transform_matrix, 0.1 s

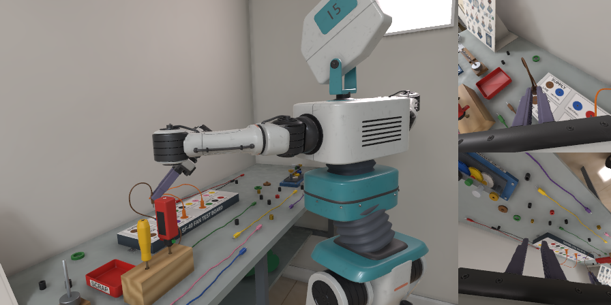R 538 -206 1074, 36 61 -71, -86 51 0, 30. L 385 528 1020, 13 68 -72, 98 -17 1, 11. Base. Camera -620 779 1324, 87 -47 -17, -48 -88 -6
right matrix: -0.361 -0.860 0.360 0.538 -0.607 0.510 0.609 -0.206 -0.708 0.001 -0.706 1.074; gripper: 0.030
left matrix: 0.116 0.985 0.128 0.385 0.711 -0.172 0.682 0.528 0.693 0.013 -0.720 1.020; gripper: 0.011
base: 0.000 0.000 0.000

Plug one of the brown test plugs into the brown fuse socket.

right matrix: -0.361 -0.860 0.360 0.538 -0.607 0.510 0.609 -0.206 -0.707 0.001 -0.707 1.073
left matrix: 0.123 0.985 0.124 0.381 0.696 -0.174 0.697 0.541 0.708 0.001 -0.706 0.972; gripper: 0.000
